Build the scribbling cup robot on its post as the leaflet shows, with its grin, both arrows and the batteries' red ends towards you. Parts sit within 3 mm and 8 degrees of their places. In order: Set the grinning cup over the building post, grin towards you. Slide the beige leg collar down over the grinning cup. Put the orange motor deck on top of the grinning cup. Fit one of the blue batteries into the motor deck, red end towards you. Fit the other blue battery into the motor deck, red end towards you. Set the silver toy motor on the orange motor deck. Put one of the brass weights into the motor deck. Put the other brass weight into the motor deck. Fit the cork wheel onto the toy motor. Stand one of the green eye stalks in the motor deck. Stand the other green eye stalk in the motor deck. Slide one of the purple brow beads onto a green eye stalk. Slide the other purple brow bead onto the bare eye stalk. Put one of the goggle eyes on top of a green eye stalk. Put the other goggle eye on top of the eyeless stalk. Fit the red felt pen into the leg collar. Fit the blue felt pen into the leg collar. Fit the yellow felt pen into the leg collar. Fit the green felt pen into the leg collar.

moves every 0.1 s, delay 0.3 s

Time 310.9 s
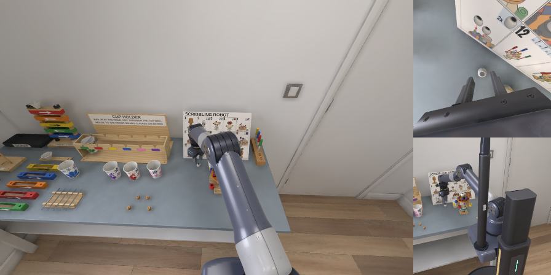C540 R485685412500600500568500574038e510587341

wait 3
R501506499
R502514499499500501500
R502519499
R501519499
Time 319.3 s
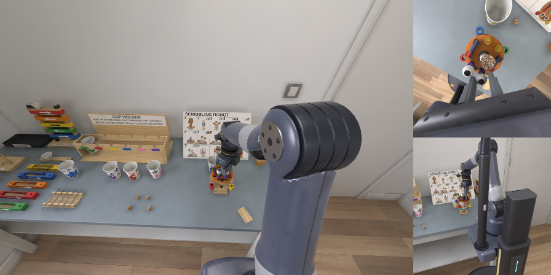C540 R520645364499600500568501574029e532539296

R502485497503500502500
hold
hold
hold
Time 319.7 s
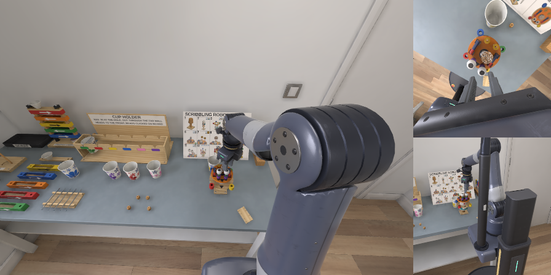C540 R521637364497600503568500574029e534536289

R500500499
hold
R500501499
hold
R500500500
hold
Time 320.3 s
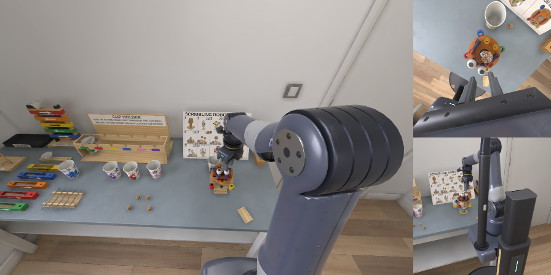C540 R521637363497600503568500574029e534536289

hold
hold
B499497504
B498492510
B497486518
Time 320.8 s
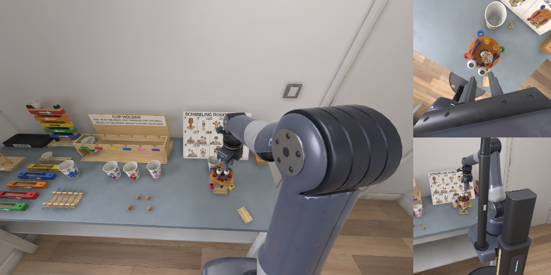C540 R520637364497600503568500574029e533536289

B495480526
B494474533
B493469539
B492464546
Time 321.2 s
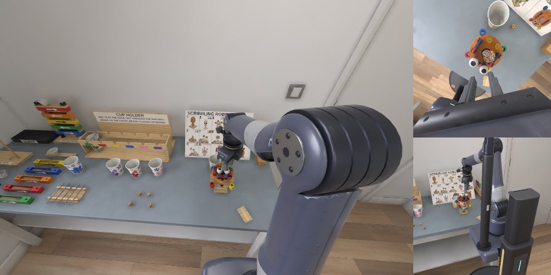C540 R521637364497600503568500574029e533536289

B492460553
B491455559
B490451563
B489447568
